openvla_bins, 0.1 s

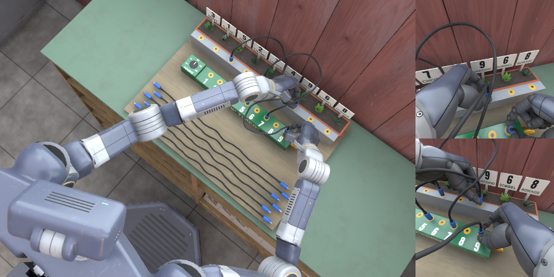R 262 -24 1348, -43 -9 90, 64 -74 23, 3, tips 15 34 125, 16 59 126, 7 45 63, -10 43 56, -22 42 51. L 279 -115 1340, 44 54 71, -58 78 -24, 2, tips 15 -35 125, 15 -59 126, 7 -45 62, -10 -43 56, -22 -41 51. Base. Camera 1363, 1 -28 -96

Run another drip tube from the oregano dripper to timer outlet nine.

128 128 128 128 128 128 17 128 128 128 128 129 127 128 128 128 128 128 128 128 128 128 128 128 128 128 128 128 13 128 129 127 128 126 128 128 128 128 128 128 128 128 128 128 128 128 128
